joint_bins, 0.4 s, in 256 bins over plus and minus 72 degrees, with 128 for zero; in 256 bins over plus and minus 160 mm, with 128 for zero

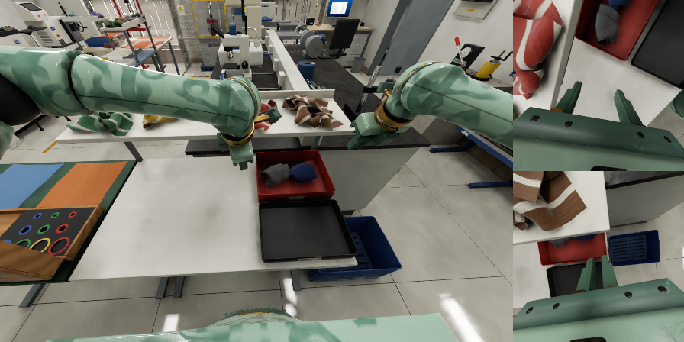R joints 88 64 -75 111 105 -98 72, 509 -313 287, 37 4 -93, 9 -100 -1, 13. L joints 111 16 -103 105 104 -92 39, 487 20 283, 42 0 -91, -89 -17 -42, 61. Torso joints 372. Base. Head -3 48. Camera 133 -4 607, 67 -3 -74, -5 -100 0

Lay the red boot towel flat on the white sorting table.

126 126 129 125 128 127 127 30 127 128 127 125 128 130 125 140 152 128 128 128 128 128
